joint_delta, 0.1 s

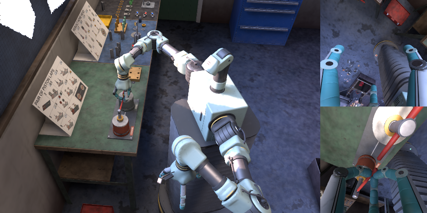R joints 86 74 -87 118 121 -94 -87, 415 -342 163, 8 19 -98, -93 37 0, 3, tips 0 -13 132, 5 5 132, -7 5 131. L joints 137 73 -99 123 -117 147 -49, 305 368 385, 0 0 -100, 72 -70 0, 142, tips 0 82 147, 71 -41 147, -71 -41 147. Torso joints 388. Base. Camera 533 850 1390, -19 -65 -73, -97 25 2

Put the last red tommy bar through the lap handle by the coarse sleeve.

R501496500500500499505497t500509494i490494493m510492491 B500500500
